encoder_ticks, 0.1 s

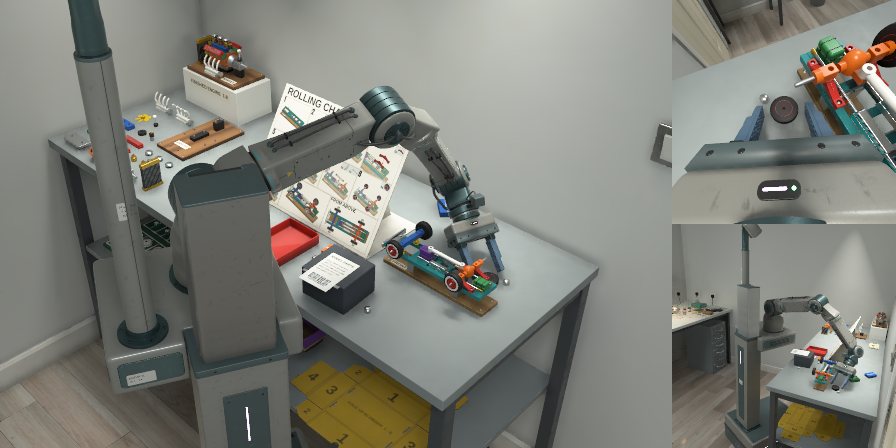R joints 85 71 17 74 108 -72 142, 54 -609 26, -75 -10 -66, -13 99 0, 59. Torso joints 580. Base. Camera -1190 162 1134, 78 -26 -57, -32 -95 0
3014,2852,2243,2889,3271,1230,3668,59,580,0,0,2048

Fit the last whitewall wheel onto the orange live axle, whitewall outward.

3020,2860,2237,2888,3263,1244,3667,58,580,0,0,2048
